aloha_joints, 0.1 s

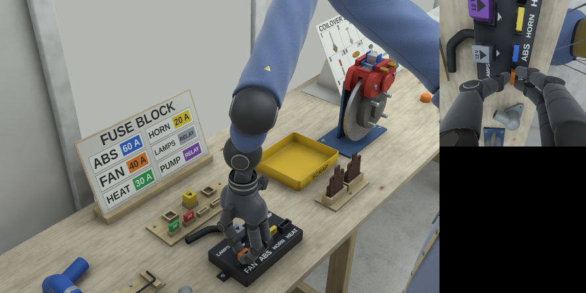R joints 119 16 -113 129 -61 13 31, 523 32 854, -1 0 -100, -99 17 1, 5, tips 0 -15 176, 15 14 177, -15 12 178. Torso joints 544. Camera 115 756 1688, 45 -70 -56, -85 -52 -3
[2.076, 0.272, -1.978, 2.254, -1.064, 0.224, 0.536, 0.03, 0.000, -0.015, 0.176, 0.015, 0.014, 0.177, -0.015, 0.012, 0.178, 0.544]

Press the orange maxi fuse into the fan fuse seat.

[2.096, 0.279, -1.960, 2.257, -1.073, 0.247, 0.540, 0.05, 0.000, -0.016, 0.175, 0.015, 0.015, 0.177, -0.015, 0.014, 0.177, 0.545]
